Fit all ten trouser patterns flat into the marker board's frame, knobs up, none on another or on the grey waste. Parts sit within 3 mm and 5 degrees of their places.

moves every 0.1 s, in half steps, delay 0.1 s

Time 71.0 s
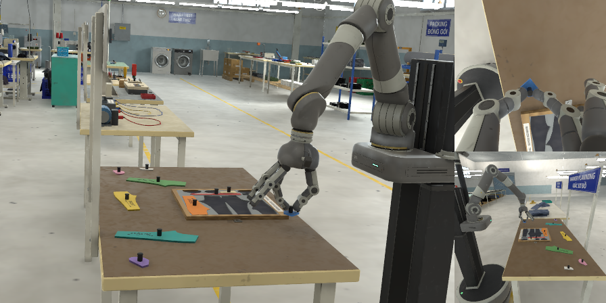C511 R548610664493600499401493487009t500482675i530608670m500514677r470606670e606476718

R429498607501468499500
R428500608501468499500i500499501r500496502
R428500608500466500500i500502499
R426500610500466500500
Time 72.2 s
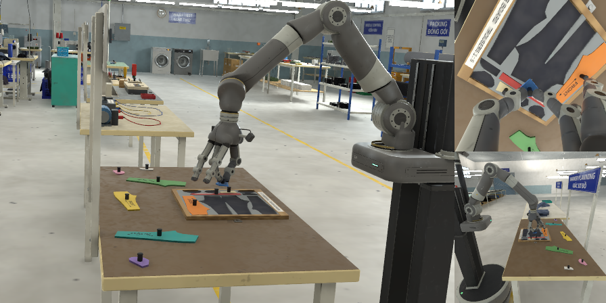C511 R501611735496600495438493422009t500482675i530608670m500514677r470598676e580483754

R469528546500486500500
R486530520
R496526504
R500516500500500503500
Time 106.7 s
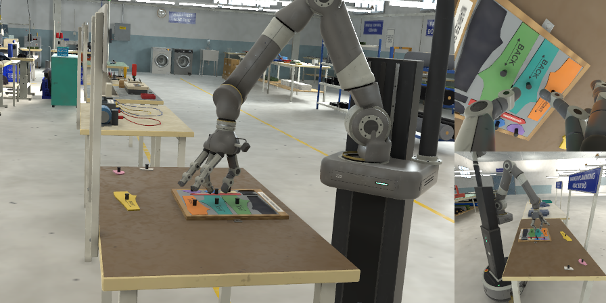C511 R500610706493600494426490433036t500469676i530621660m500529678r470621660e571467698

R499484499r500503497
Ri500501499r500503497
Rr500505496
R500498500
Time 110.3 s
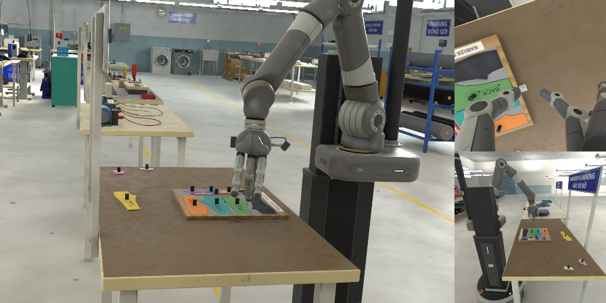C511 R522607678499600491487491401036t500469676i530625657m500529678r470625657e581467722

B433500500
B434500500
B436500500
B440500500
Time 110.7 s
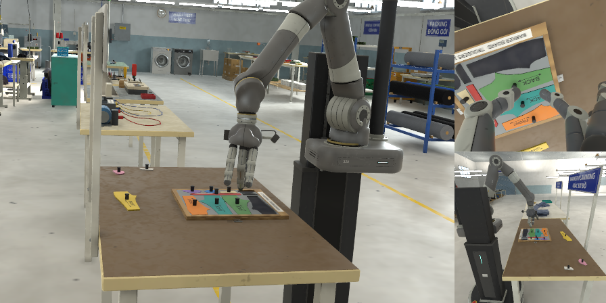C511 R517607711499600491487491401036t500469676i530625657m500529678r470625657e577467751

B446500500
B452500500
B458500500
B466500500
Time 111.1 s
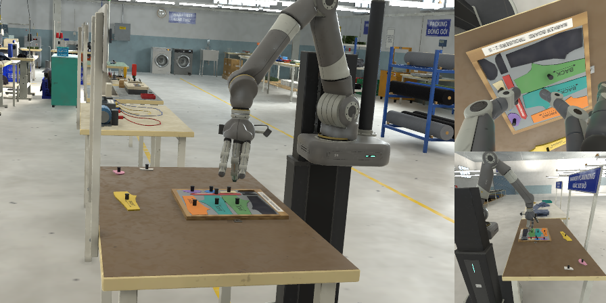C511 R513607731499600491487491401036t500469676i530625657m500529678r470625657e573467773

B475500500
B485500500
B494500501
B499500500
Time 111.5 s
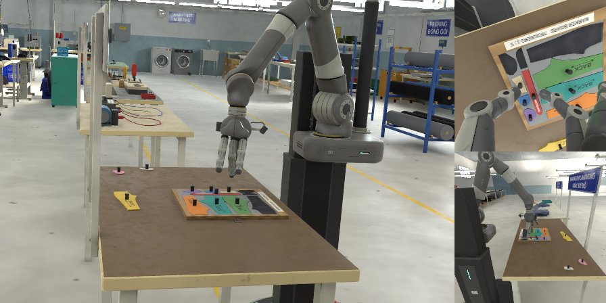C511 R512607740499600490486490401036t500469676i530625657m500529678r470625657e572467780

B500500498
B500500496
B500500494
B501500491
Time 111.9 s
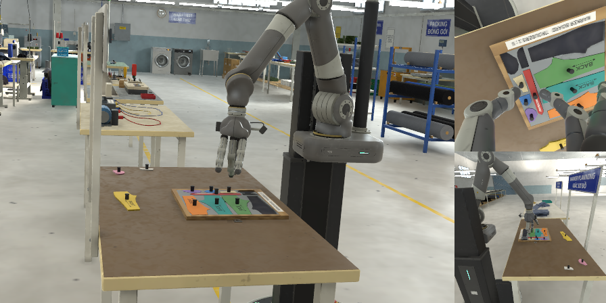C511 R511607741499600491486491401036t500469676i530625657m500529678r470625657e572467781

B501500489
B500500488
B500500488
B500500486
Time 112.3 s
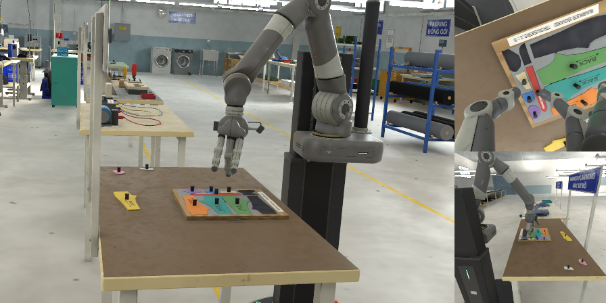C511 R509607744498600491482491402036t500469676i530625657m500529678r470625657e570467781

B500500485
B500500484
B500500483
B500500483
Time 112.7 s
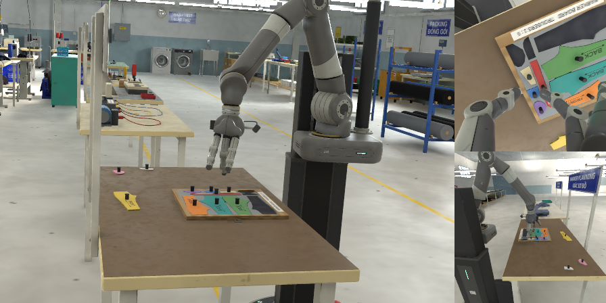C511 R505607748498600491478491403036t500469676i530625657m500529678r470625657e569467783

B500500483
B500500483
B500500484
B500500485
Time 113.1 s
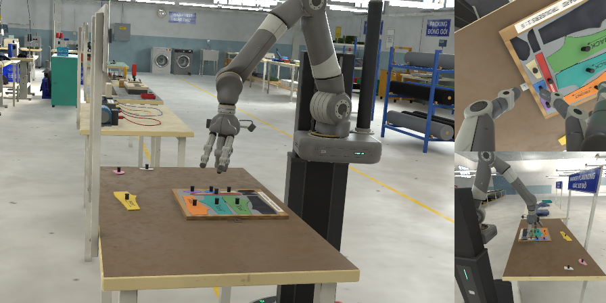C511 R502607753497600491472491404036t500469676i530625657m500529678r470625657e567467784

B500500485
B500500486
B500500487
B500500489
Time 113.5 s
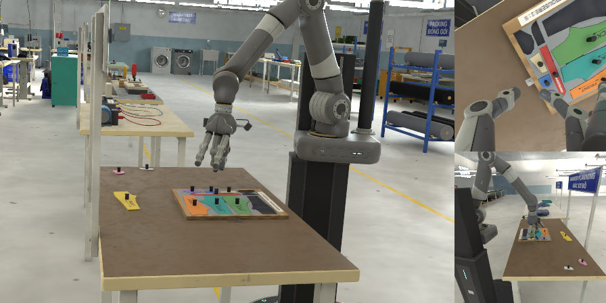C511 R499607757497600491468491406036t500469676i530625657m500529678r470625657e566467786

B500500490
B500500492
B500500494
B500500496
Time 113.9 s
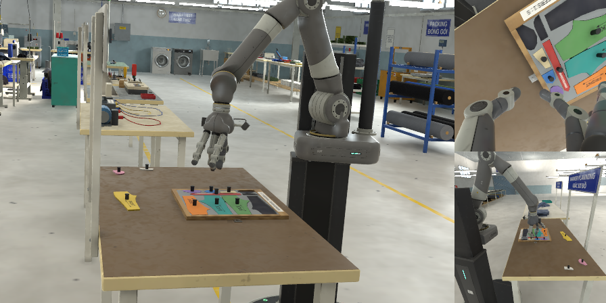C511 R498607760497600491466491407036t500469676i530625657m500529678r470625657e565467787

B500500497
hold
hold
hold
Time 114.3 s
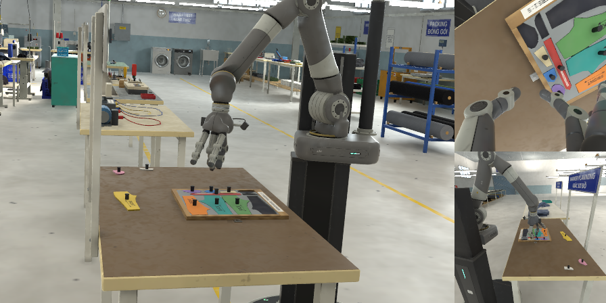C511 R497607761497600491465491407036t500469676i530625657m500529678r470625657e565467787

hold
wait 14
R494500503500502500500
R483500509500504500500
R458500520500510500500
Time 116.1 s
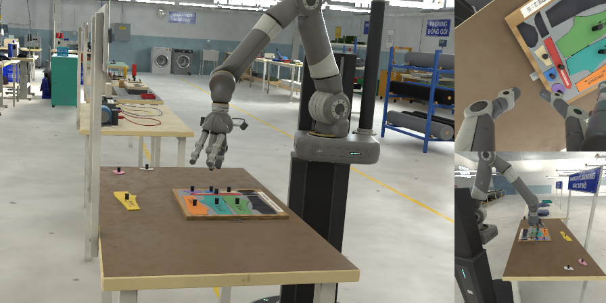C511 R494607762497600491463491408036t500469676i530625657m500529678r470625657e564467787

R434500531500518500500
R410500544500524500500
R395500551501528499500
R388500555501530499500
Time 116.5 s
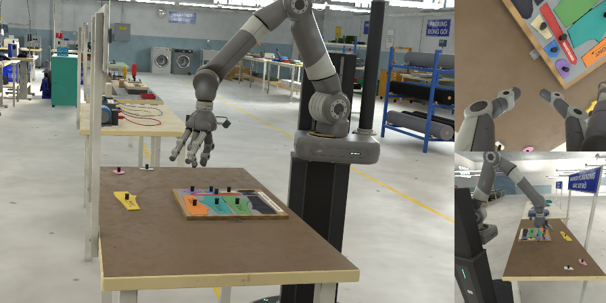C511 R477607771496600492448492415036t500469676i530625657m500529678r470625657e553472786

R386500554501530501500
R388500555500530503500
R389500554500530503500
R388500555501530501500
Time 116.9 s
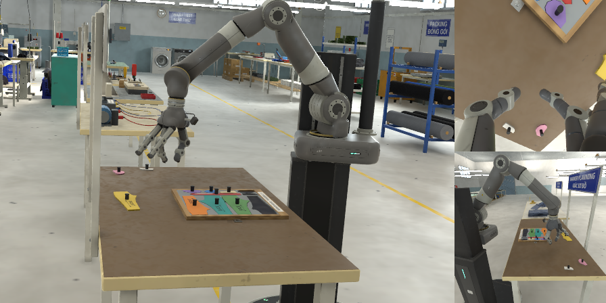C511 R452607783495600494430492429036t500469676i530625657m500529678r470625657e537482785

R386500554501530501500
R386504554501530501500
R389512554500530500500
R396522549499528501500
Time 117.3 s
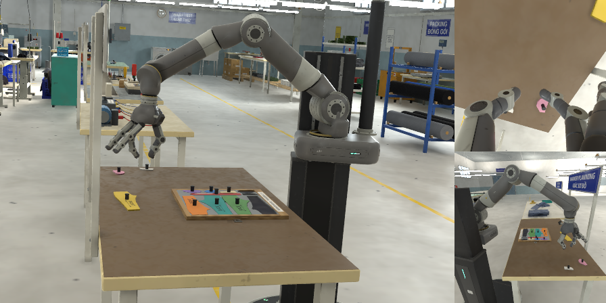C511 R426608795495600496415494448036t500469676i530625657m500529678r470625657e520500788

R406530545500526503500
R427532535500520503500
R451530522500512503500
R475520512
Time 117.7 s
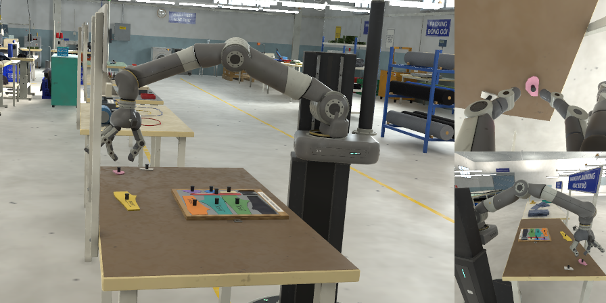C511 R410615803495600497408494462036t500469676i530625657m500529678r470625657e508519793

R490510504500502503500
hold
hold
hold
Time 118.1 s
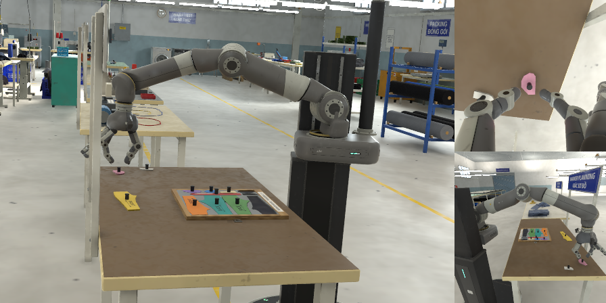C511 R409616804494600497407493463036t500469676i530625657m500529678r470625657e507521793

R501512499t500505500m500494500
R500522497
R500526497501500501500t500505500m500494500
R499522499t500505500m500494500
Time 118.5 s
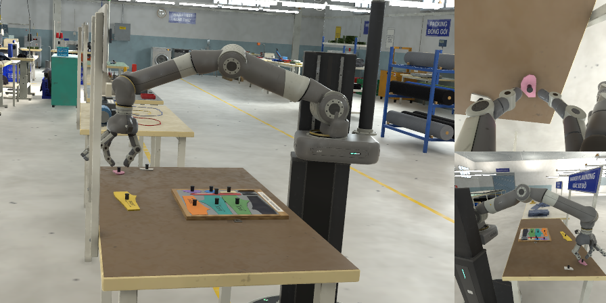C511 R408620803494600498407493463027t500473676i530625657m500524679r470625657e507522793

R500516500t500505500m500494500
R501510501t500505500m500494500
R501506501t500505500m500494500
Rt500505500m500494500
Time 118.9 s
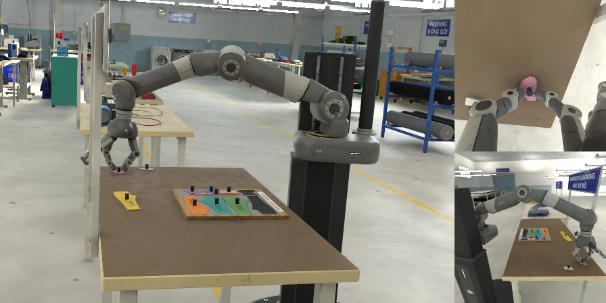C511 R409623803493600498408493463015t500478676i530625657m500517679r470625657e506523792

Rt500505500m500494500
Rt500502500m500497499
Rt500502499i500499501m500494498r500498501
Rt500505497i500493506m500490495r500493506
Rr500493506
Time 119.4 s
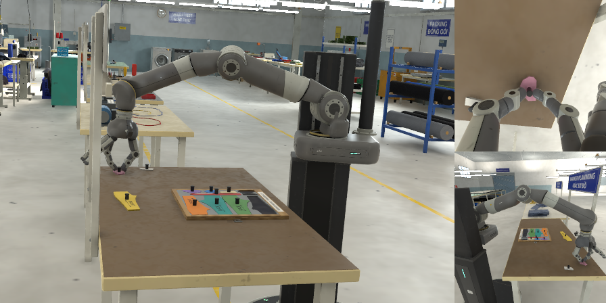C511 R409623803493600498408493463010t500480676i530624657m500514679r470623658e506523792

Rt500507498i500492506m500490496r500492506
R500498500i500492506r500492506
R500492500i500492506r500492506
R500484500i500492505r500492505
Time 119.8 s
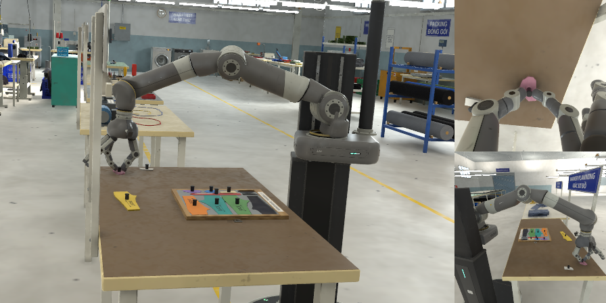C511 R409623803493600498408493463009t500481676i530614665m500513678r470614665e506523793

R501466499i500492505r500492505
R506450497i500492505r500492505
R520448491500508500500i500492505r500492505
R538458484500518500500i500492505r500492504
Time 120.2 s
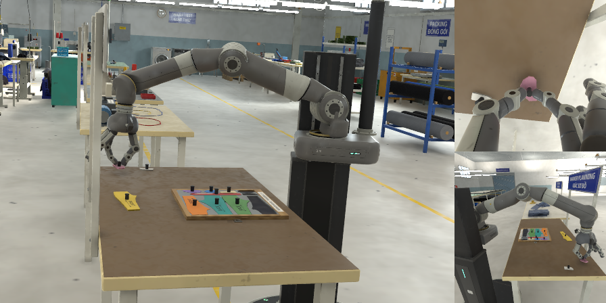C511 R410615803493600498407493463009t500481676i530605671m500513678r470605671e509516791

R560474472500526500500i500494503r500493504
R582490462499534499500r500494503
R597498455499542499500
R605498452501546499500i500497501r500497501
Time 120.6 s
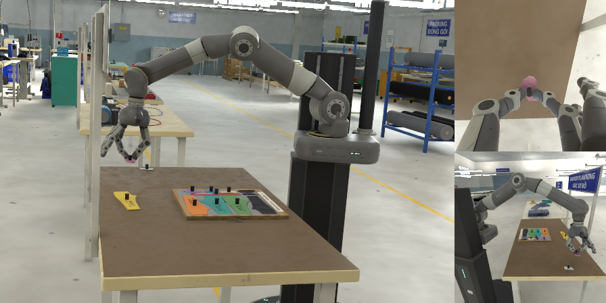C511 R424610796492600499401492486009t500481676i530598675m500513678r470597676e521499782

R610498450501546499500
R610500450501546499500
R610500450500548497500
R611500449500548497500
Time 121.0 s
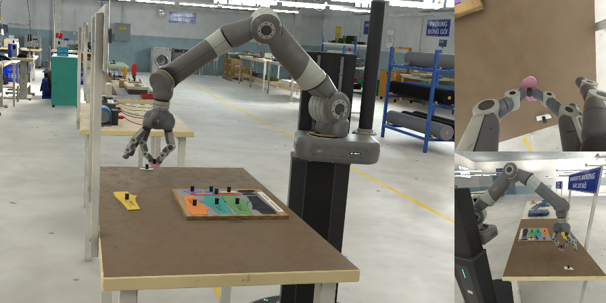C511 R449610785492600501403491522009t500481676i530595676m500513678r470594676e538485771

R610500450500548497500
R610500450500548497500
R608498449500546497500
R608498449500546497500
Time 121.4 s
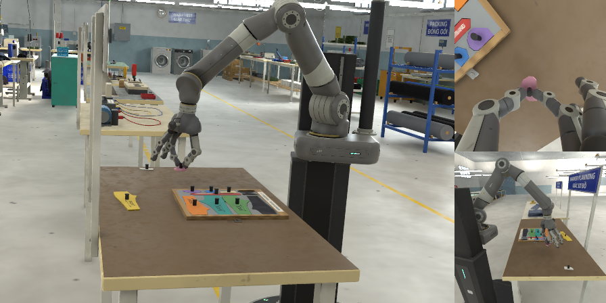C511 R473610774493600503418492556009t500481676i530595676m500513678r470594676e556477764

R607500451501546499500
R604500451501546499500
R600500452500544497500
R597500455500542497500
